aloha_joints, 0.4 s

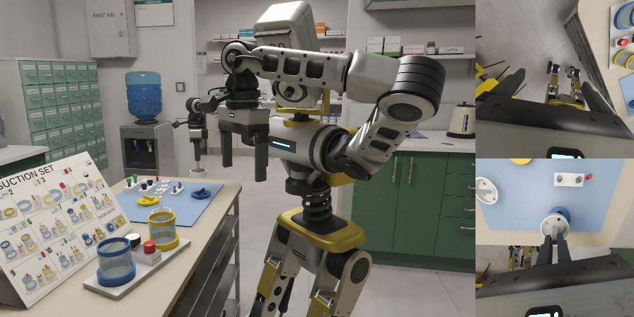R joints 86 133 -72 129 -79 100 27, 144 -486 181, 0 0 -100, -49 -87 1, 11. L joints 140 44 -108 106 128 -98 59, 360 182 332, 0 0 -100, 0 -100 0, 110. Torso joints 424. Base. Camera 715 728 520, -51 -82 -25, -85 53 -1
[2.443, 0.771, -1.889, 1.850, 2.238, -1.715, 1.027, 1.00, 1.505, 2.316, -1.259, 2.253, -1.374, 1.748, 0.474, 0.10, 0.424, 0.000, 0.000, 0.000]

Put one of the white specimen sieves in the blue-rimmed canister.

[2.443, 0.773, -1.889, 1.852, 2.237, -1.713, 1.027, 1.00, 1.393, 1.994, -1.106, 2.325, -1.308, 1.739, 0.884, 0.00, 0.425, 0.000, 0.000, 0.000]
